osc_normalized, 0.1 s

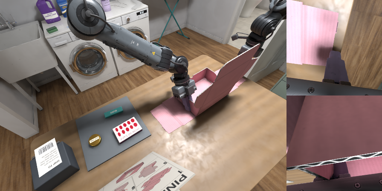R 419 -86 881, 53 2 -85, -4 100 0, 7. L 380 295 920, 0 0 -100, -4 100 0, 0. Base. Camera 658 -411 1418, -60 26 -76, 49 87 -9

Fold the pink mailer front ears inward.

[0.000, 0.000, 0.000, 0.000, 0.000, 0.000, 1.00, 0.004, 0.027, -0.087, 0.000, 0.000, 0.000, 1.00, 0.000, 0.000, 0.000]
